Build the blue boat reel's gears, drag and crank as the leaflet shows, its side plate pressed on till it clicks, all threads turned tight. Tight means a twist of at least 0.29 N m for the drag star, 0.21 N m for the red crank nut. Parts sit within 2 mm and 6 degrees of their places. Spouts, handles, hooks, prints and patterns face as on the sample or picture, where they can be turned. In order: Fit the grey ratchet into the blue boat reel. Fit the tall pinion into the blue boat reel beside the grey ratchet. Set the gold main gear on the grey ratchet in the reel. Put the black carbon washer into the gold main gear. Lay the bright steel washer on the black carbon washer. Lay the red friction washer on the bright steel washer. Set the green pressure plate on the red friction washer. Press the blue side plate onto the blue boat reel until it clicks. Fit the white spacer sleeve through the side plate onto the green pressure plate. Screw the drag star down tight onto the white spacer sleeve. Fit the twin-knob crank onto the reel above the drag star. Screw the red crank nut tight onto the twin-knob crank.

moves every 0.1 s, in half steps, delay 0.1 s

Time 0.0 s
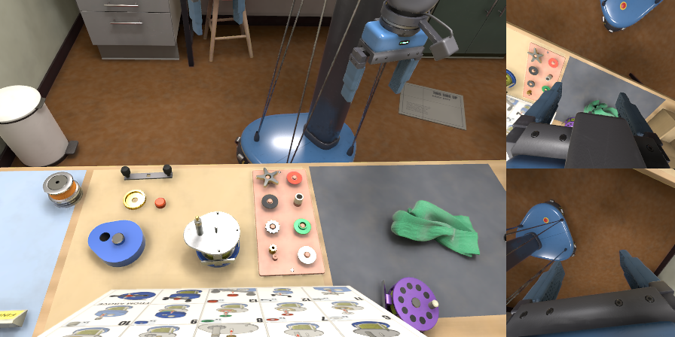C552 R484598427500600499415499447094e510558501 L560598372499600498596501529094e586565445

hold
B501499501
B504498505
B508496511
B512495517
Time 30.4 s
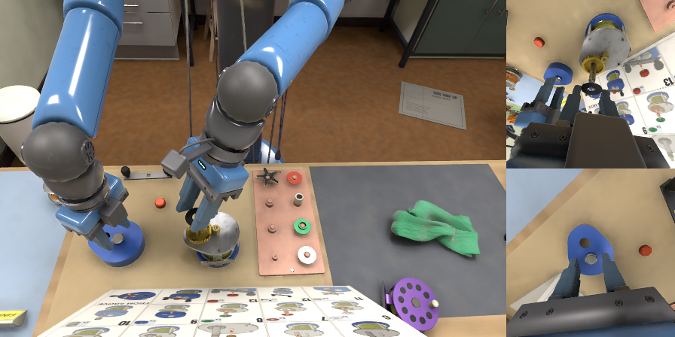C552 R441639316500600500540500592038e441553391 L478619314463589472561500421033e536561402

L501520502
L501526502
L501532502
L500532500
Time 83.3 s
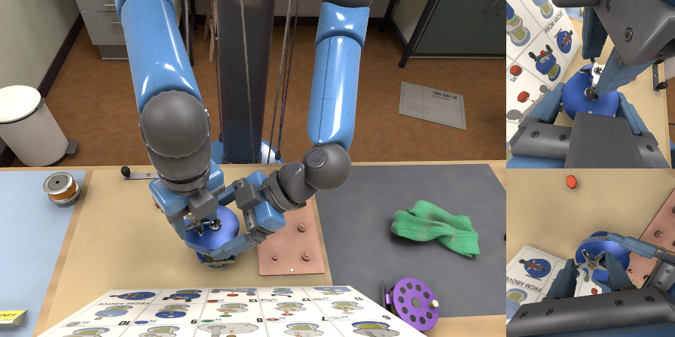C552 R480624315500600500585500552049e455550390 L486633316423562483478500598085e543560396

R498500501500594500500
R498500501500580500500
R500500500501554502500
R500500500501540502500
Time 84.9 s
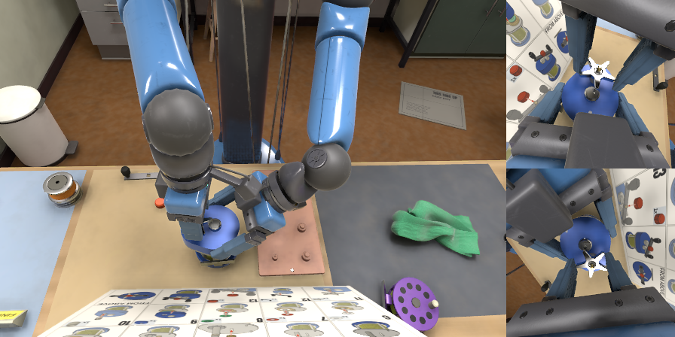C552 R481624316500600500470500405049e456551391 L486633316423562483478500598085e543560396

R500500500500608500500
R500500500500568500500
hold
hold
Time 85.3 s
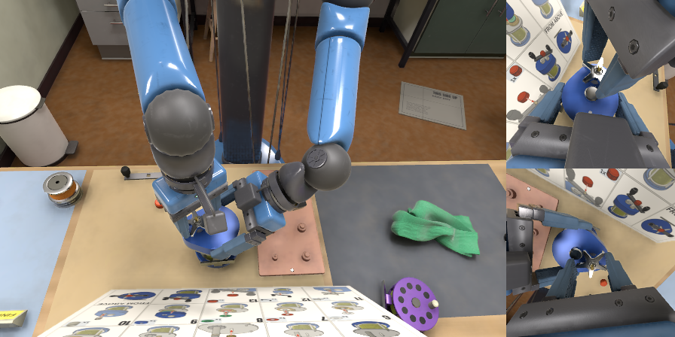C552 R481624316500600500420500441049e456551391 L486633316423562483478500598085e543560396

R498500501500500500500
hold
R498500501500500500515
hold
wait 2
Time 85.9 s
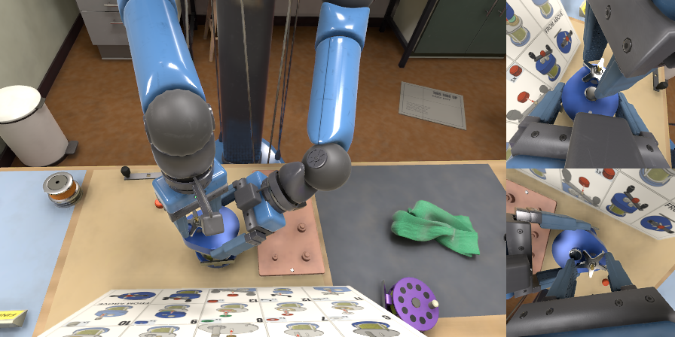C552 R481624316500600500419500441056e456551391 L486633316423562483478500598085e543560396

hold
hold
R502498499500492500500
R500498500500452500500
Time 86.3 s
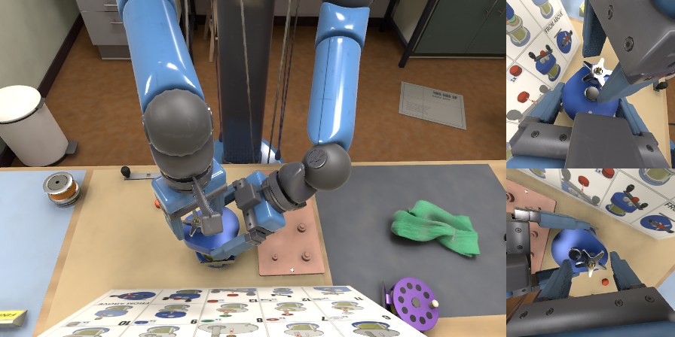C552 R481624316500600500421500439064e456551391 L486633316423562483478500598085e543560396

R499500498500408500500
R497500499500388500500
R497498499500386500500
R498500501500386500500
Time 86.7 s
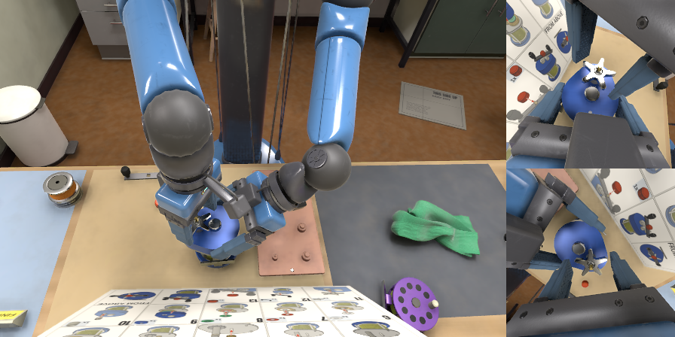C552 R481624316500600500475500403064e456551391 L486633316423562483478500598085e543560396

R500500500500384500500
R500500500500384500500
R500500500500386500500
R500500500501386502500
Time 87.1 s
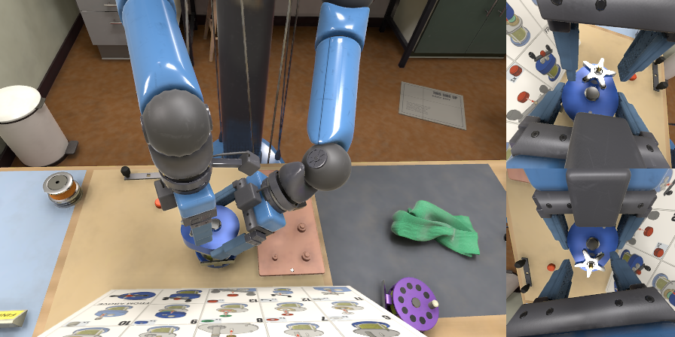C552 R480624316500600500558500419064e456551391 L486633316423562483478500598085e543560396

R500500500501386502500
R500498500500384500500
R500500500500384500500
R500500500500386500500
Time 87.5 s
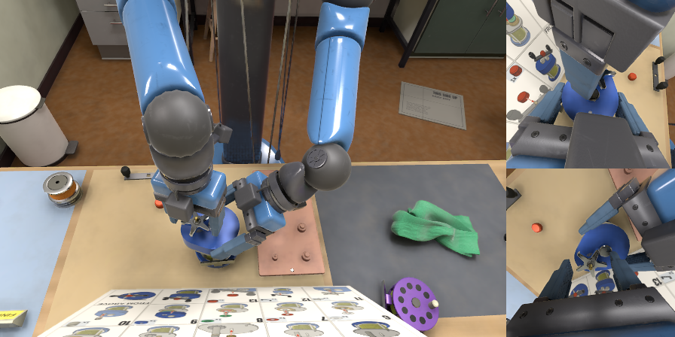C552 R480624316500600500600500492064e456550390 L486633316423562483478500598085e543560396

R500498500502386499500
R500500500502384499500
R500500500500384500500
R500500500500386500500
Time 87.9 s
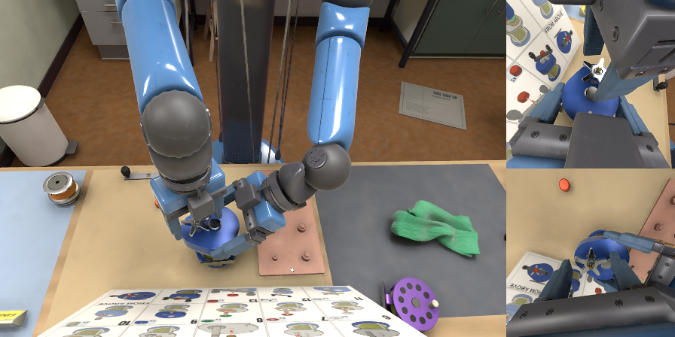C552 R480625316500600500571499571064e456550390 L486633316423562483478500598085e543560396

R501500502500386500500
R500498500500384500500
R500498500500384500500
R500500500500386500500
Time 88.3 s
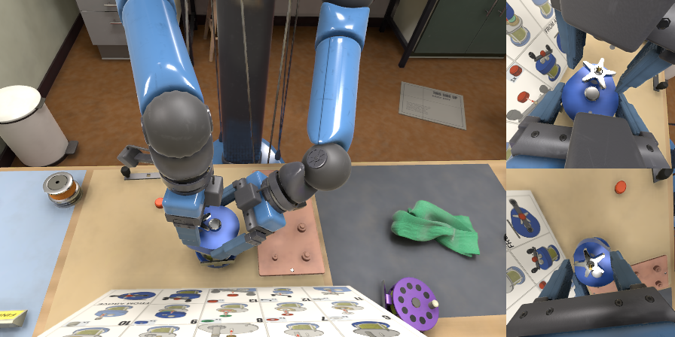C552 R480624316500600500480500598064e456550390 L486633316423562483478500598085e543560396

R498500501500386500500
R498500501500386500500
R498500501500386500500
R498500501500384500500
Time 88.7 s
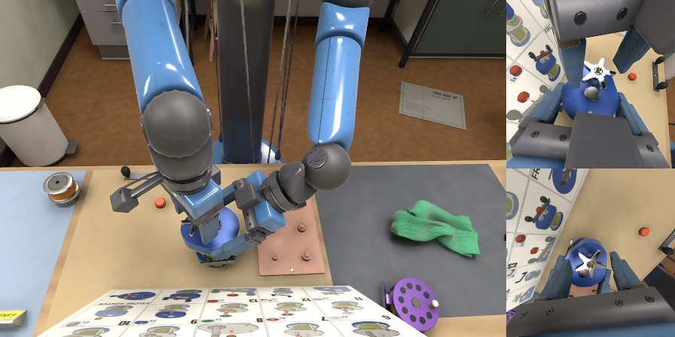C552 R480624316500600500413500549064e456550390 L486633316423562483478500598085e543560396

R497500499500392500476
R497500499500434500500
hold
R500498500500496500500
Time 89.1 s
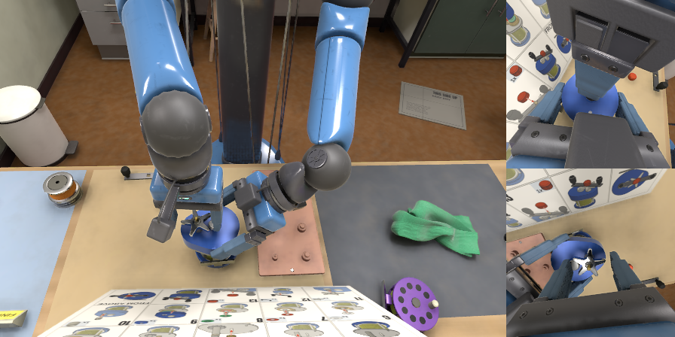C552 R480625316500600500400500500064e455550390 L486633316423562483478500598085e543560396

hold
hold
hold
hold
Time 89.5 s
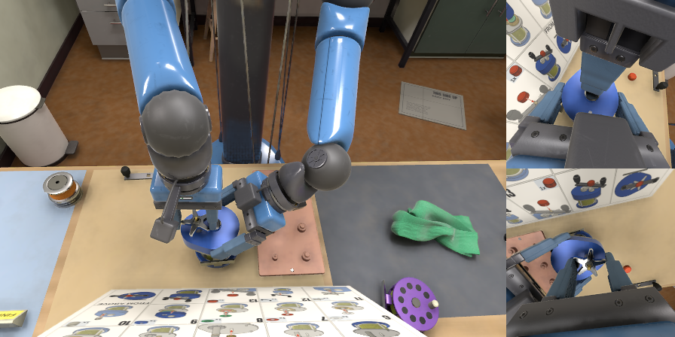C552 R480624316500600500400500499049e455550390 L486633316423562483478500598085e543560396

R500500500500510500500
R499500503500550500500
R499500503500590500500
R501500502500610500500
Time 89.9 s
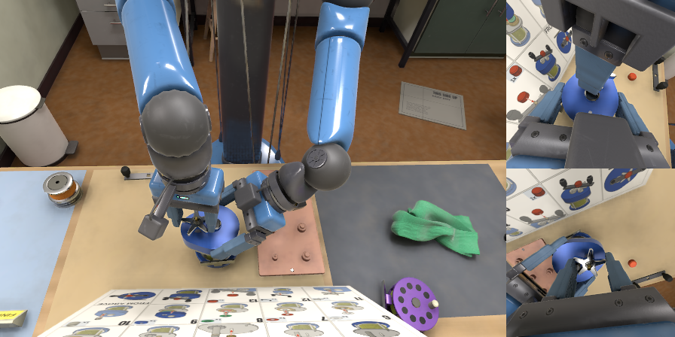C552 R480624316500600500410500544049e455551390 L486633316423562483478500598085e543560396

R501500502500614500500
R501500502500614500500
R501500502500616500500
R503500501498616501500
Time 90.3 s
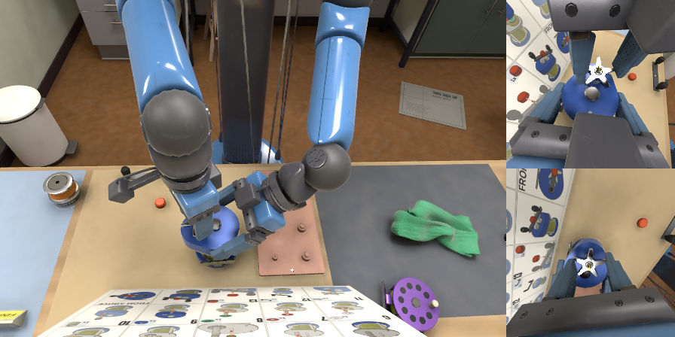C552 R480624316500600500465500594049e455551391 L486633316423562483478500598085e543560396

R503500501498614501500
R503500501498614501500
R502500499498616501500
R502500499498616501500
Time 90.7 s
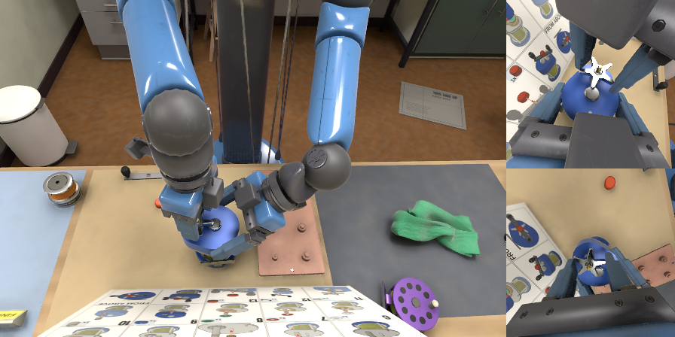C552 R481625316500600500558500581049e456551391 L486633316423562483478500598085e543560396

R502500499498614501500
R501500497498614501500
R501500497501616502500
R501500497501616502500
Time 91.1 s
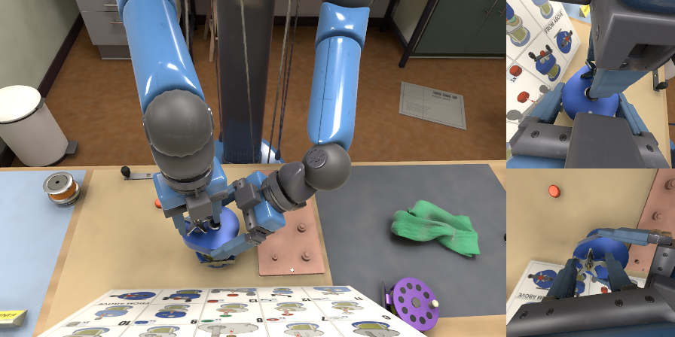C552 R481625316501600500598499518049e456550390 L486633316423562483478500598085e543560396

R499500498499614503500
R499500498501614502500
R499500498501616502500
R497500499501616502500
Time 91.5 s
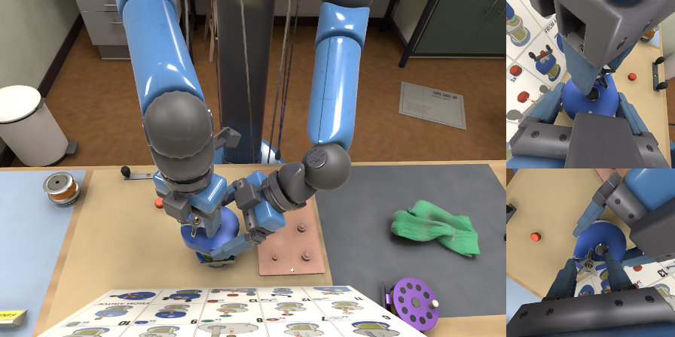C552 R481625315501600500570499429049e456550390 L486633316423561483478500598085e543560396

R497500499501614502500
R497500499501614502500
R497500499501616502500
R496500500501616502500
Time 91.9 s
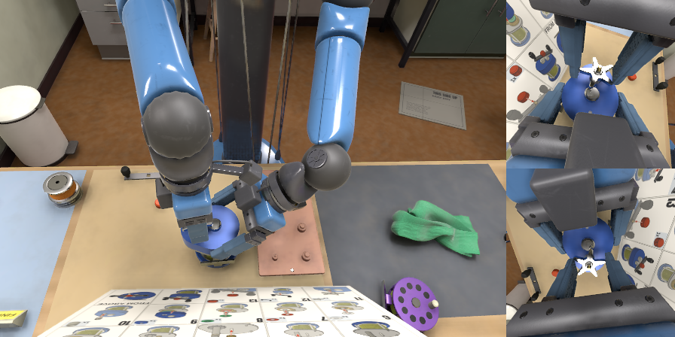C552 R481625315500600500502500400049e456550390 L486633316423562483478500598085e543560396

R497500502501614502500
R497500502500614500500
R497500502500608500500
R498500501500568500500
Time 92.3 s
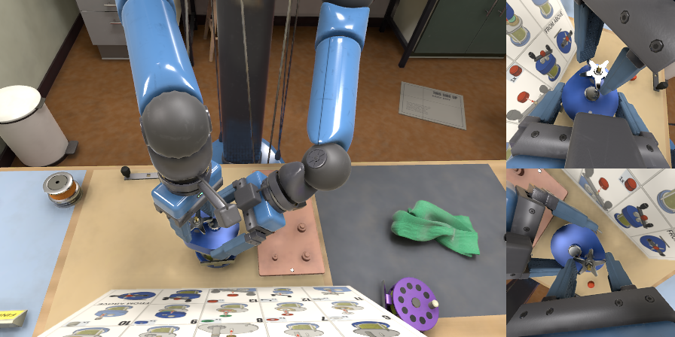C552 R480625315500600499426500432049e456550390 L486633316423562483478500598085e543560396

hold
hold
hold
R500500500502500499516
hold
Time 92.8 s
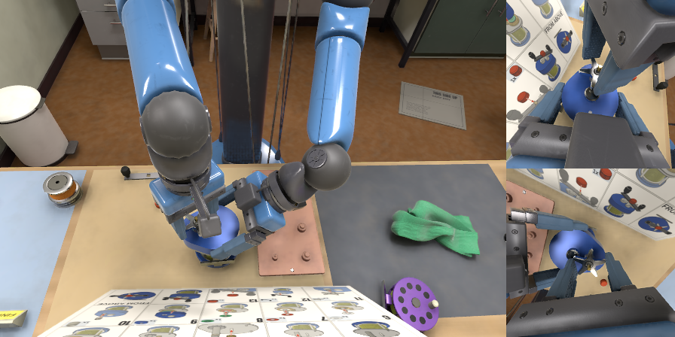C552 R480625315500600500420500441049e456550390 L486633316423562483478500598085e543560396

R498500501500500500500
hold
hold
hold
R503498501500474500500
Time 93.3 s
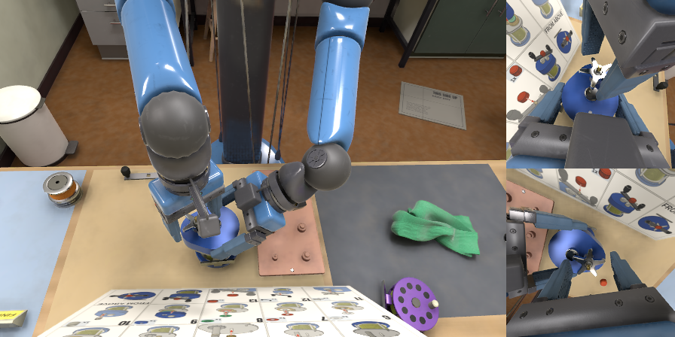C552 R480625315500600500420500440065e455550390 L486633316423562483478500598085e543560396

R503498501500428500500
R502500503500396500500
R502500503500386500500
R503500501500386500500
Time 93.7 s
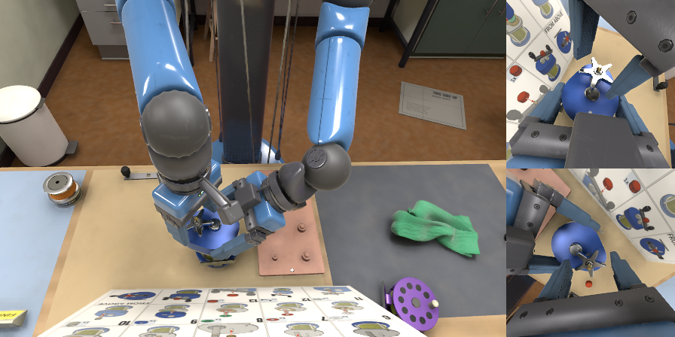C552 R480625316500600500465500406065e456551391 L486633316423562483478500598085e543560396

R502500499500386500500
R500500500501384502500
R500500500501384502500
R500498500502386499500
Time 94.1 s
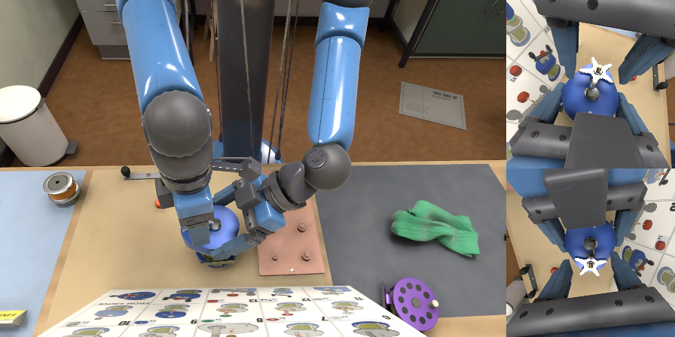C552 R480625316500600500558500418065e456550390 L486633316423562483478500598085e543560396

R500498500502386499500
R500500500500384500500
R501500502500384500500
R501500502500386500500
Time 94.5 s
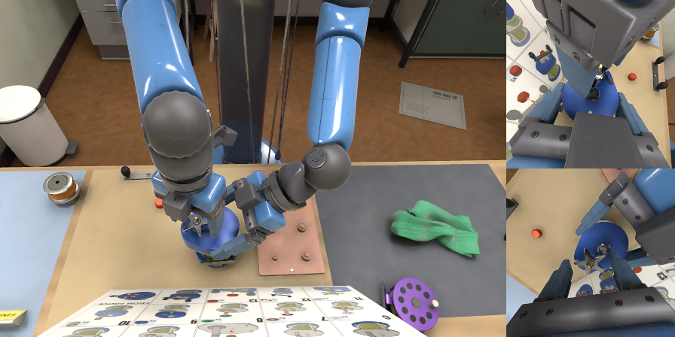C552 R480625316500600500598500481065e456550390 L486633316423562483478500598085e543560396

R500500500500386500500
R500500500500384500500
R500500500500384500500
R500500500500386500500
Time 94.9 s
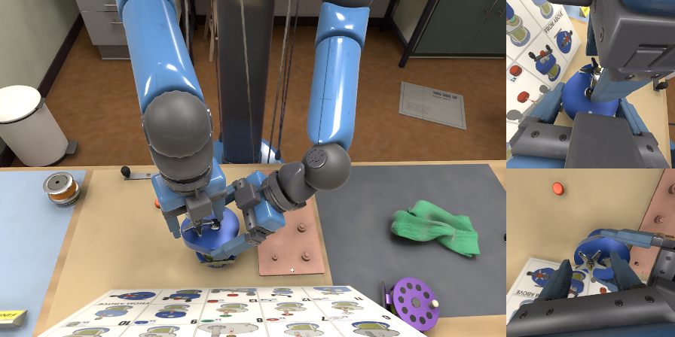C552 R481625316500600500578500563065e456550390 L486633316423562483478500598085e543560396

R498500501500386500500
R500498500500384500500
R500498500500384500500
R500500500500386500500
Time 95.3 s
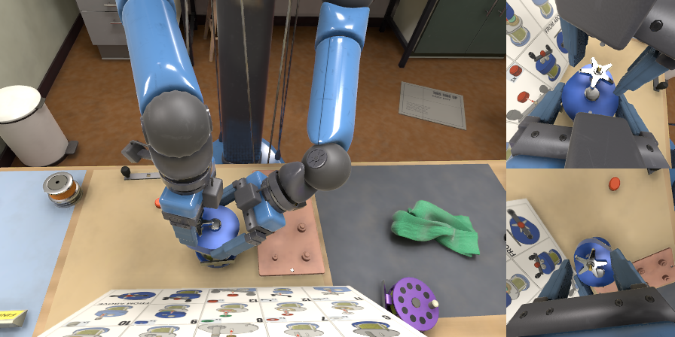C552 R480625316500600500502500600065e456550390 L486633316423562483478500598085e543560396

R500500500500386500500
R500500500500384500500
R503500501500384500500
R503500501500386500500
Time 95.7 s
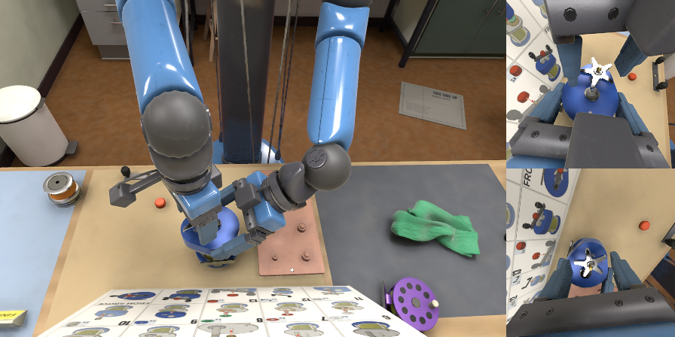C552 R480625316500600500425500566065e456550390 L486633316423562483478500598085e543560396

R503498501500386500500
R503498501500410500476
R502500499500456500500
R500500500
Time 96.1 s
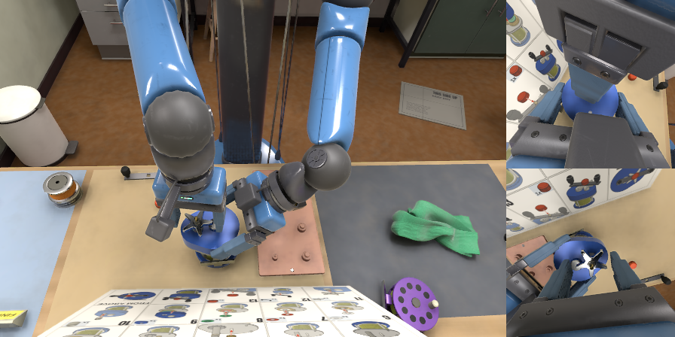C552 R481625316500600500400500500065e456550390 L486633316423562483478500598085e543560396

hold
hold
hold
R500500500500526500500
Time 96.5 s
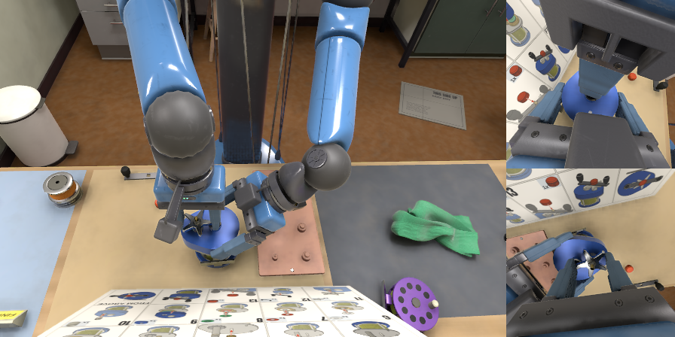C552 R481625316500600500400500499049e456550390 L486633316423562483478500598085e543560396

R499500498500572500500
R499500498500604500500
R499500498500614500500
R499500498500616500500
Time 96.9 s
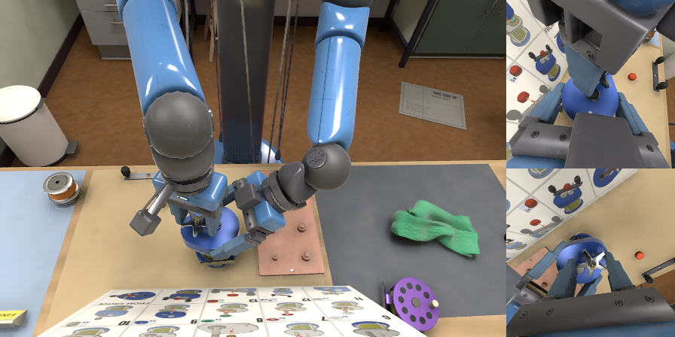C552 R481625315500600500415500553049e456550390 L486633316423562483478500598085e543560396

R497500499500616500500
R497500499500614500500
R497500499501614502500
R497500499501616502500
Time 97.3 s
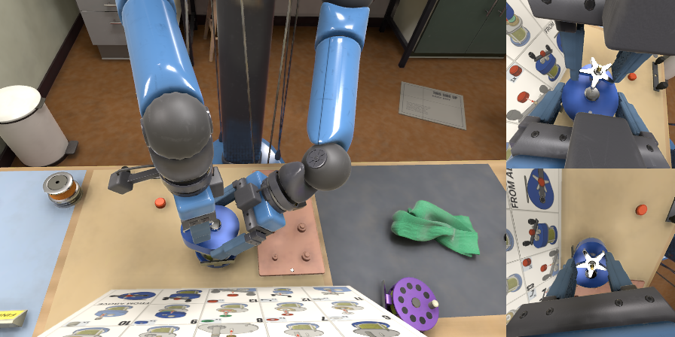C552 R481625315500600500486500599049e456550389 L486633316423562483478500598085e543560396

R497500502500616500500
R497500502500614500500
R498500501501614502500
R498500501501616502500
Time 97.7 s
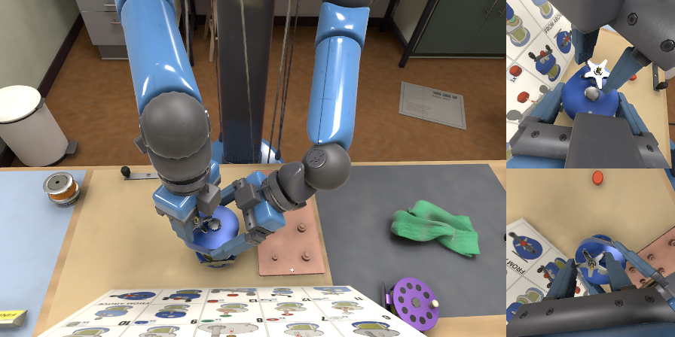C552 R480625315500600500574500567049e455550390 L486633316423562483478500598085e543560396

R499500503500616500500
R499500503500614500500
R499500503501614502500
R499500503500616500500
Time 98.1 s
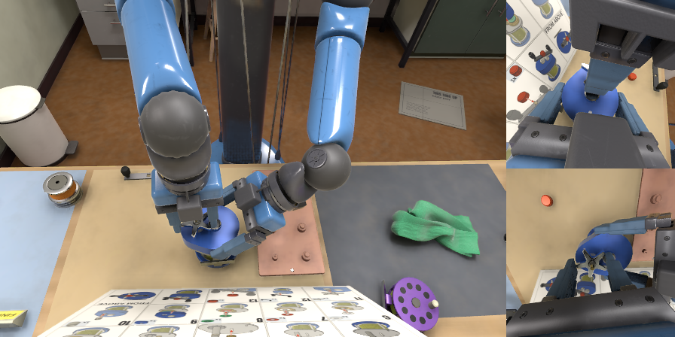C552 R480625316500600500600500497049e455551390 L486633316423562483478500598085e543560396

R499500503500614500500
R501500502500614500500
R501500502500616500500
R501500502500616500500
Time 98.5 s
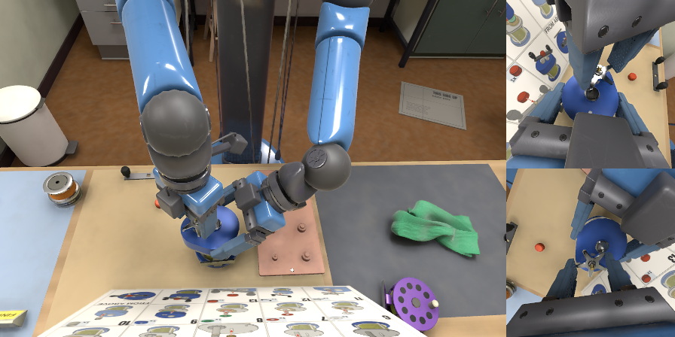C552 R480625316500600500562500422049e455551391 L486633316423562483478500598085e543560396

R503500501500614500500
R503500501500614500500
R503500501500616500500
R502500499500616500500
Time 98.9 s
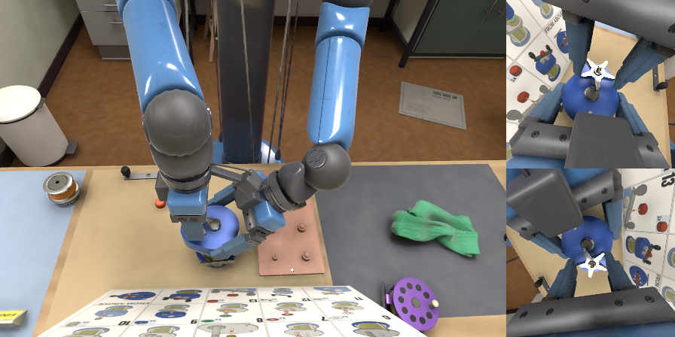C552 R481625316500600500470500405049e456551391 L486633316423562483478500598085e543560396

R502500499500614500500
R502500499500588500500
R500500500500544500500
hold
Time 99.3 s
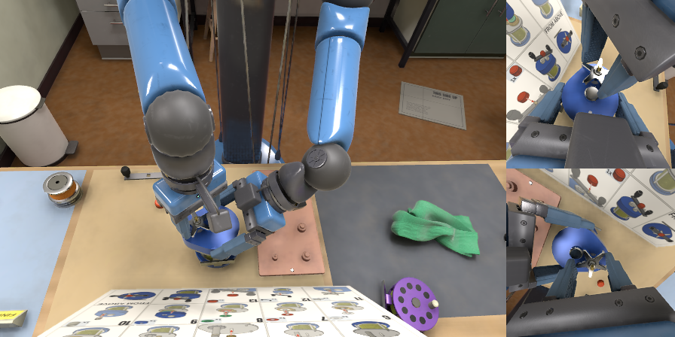C552 R481625316500600500420500440049e456551390 L486633316423562483478500598085e543560396

hold
R500500500500500500515
hold
hold
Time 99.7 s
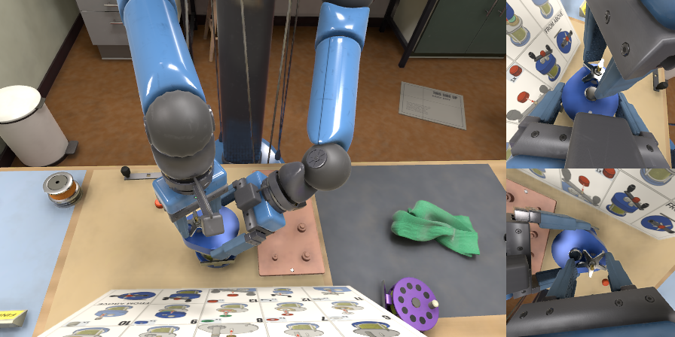C552 R481625316500600500419500441060e456550390 L486633316423562483478500598085e543560396

hold
R500500500500492500500
R500498500500452500500
R499498498500408500500
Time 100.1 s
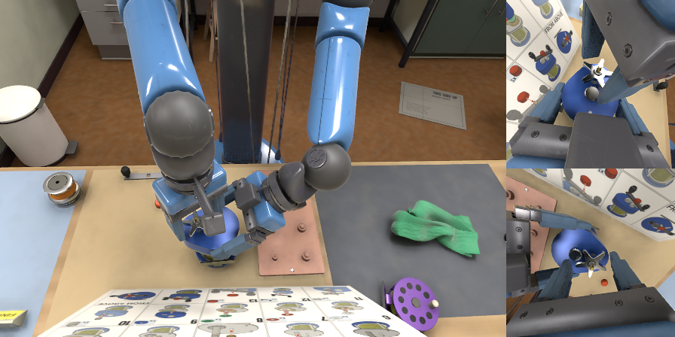C552 R481625316500600500429500429064e456550390 L486633316423562483478500598085e543560396

R497500499500388500500
R497500499500386500500
R499500498500386500500
R499500498500386500500
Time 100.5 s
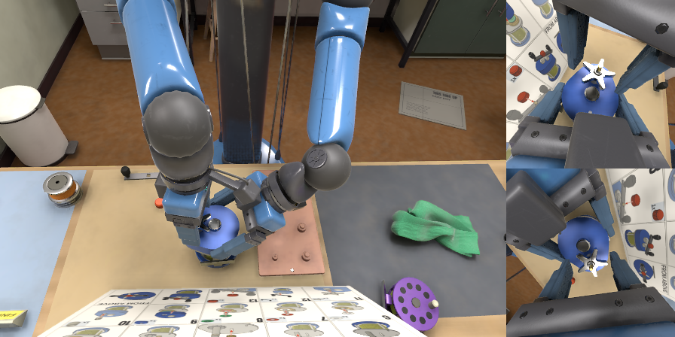C552 R480625316500600500507500400064e456550390 L486633316423562483478500598085e543560396

R500500500500384500500
R501498502500384500500
R500498500500386500500
R500500500501386502500
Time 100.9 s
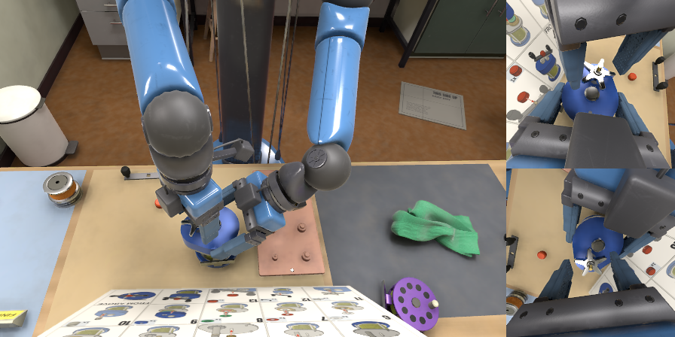C552 R480625316500600500587500450064e456551390 L486633316423562483478500598085e543560396

R500500500501386502500
R500500500502384499500
R500500500502384499500
R500500500500386500500
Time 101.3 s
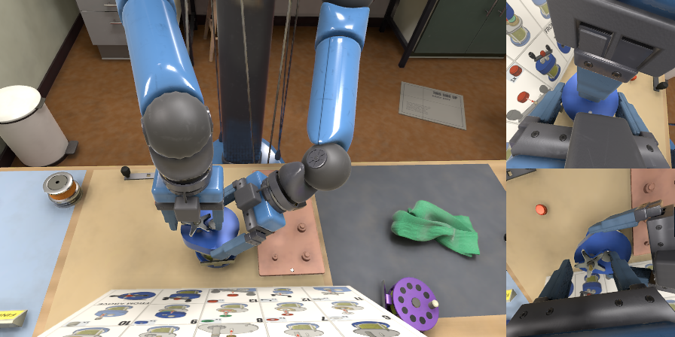C552 R480625316500600500597500524064e456550390 L486633316423562483478500598085e543560396

R500498500500386500500
R500498500500384500500
R500500500500384500500
R501500502500386500500
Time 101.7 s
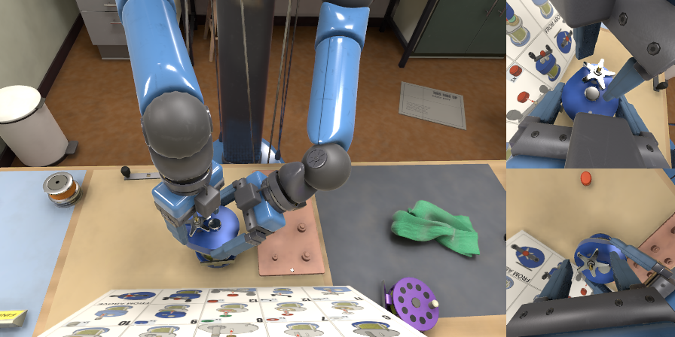C552 R480625316500600500534500594064e456550390 L486633316423562483478500598085e543560396

R501500502500386500500
R500500500500386500500
R500500500500384500500
R500498500500386500500
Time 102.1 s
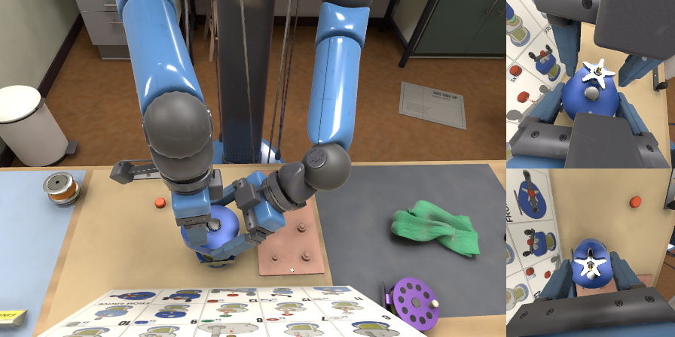C552 R480625316500600500460500592064e456550390 L486633316423562483478500598085e543560396

R498500501500386500500
R498500501500386500500
R497500499500384500500
R497500499500392500477
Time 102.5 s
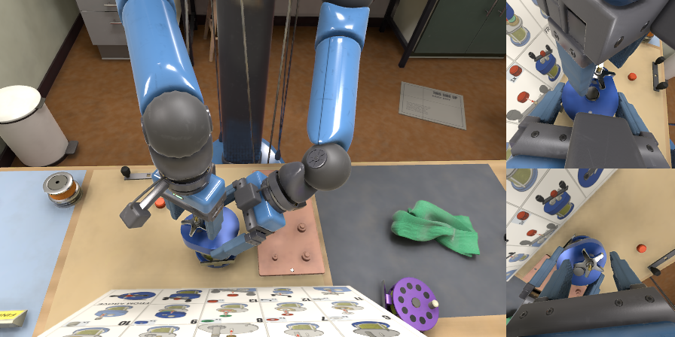C552 R480625316500600500404500528064e456550390 L486633316423562483478500598085e543560396

R497500499500434500500
R500498500500476500500
hold
hold
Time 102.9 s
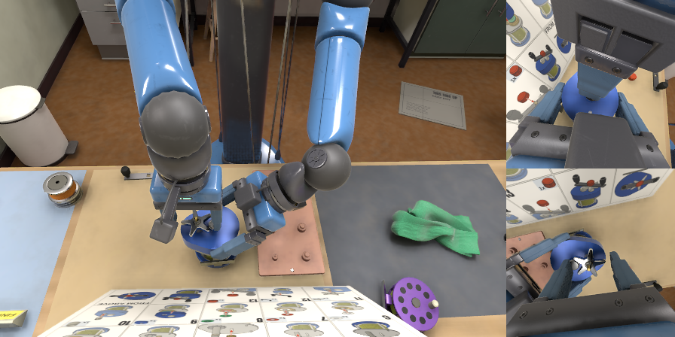C552 R480625316500600500400500499049e455551390 L486633316423562483478500598085e543560396

hold
R500500500500510500500
R499500503500550500500
R499500503500592500500
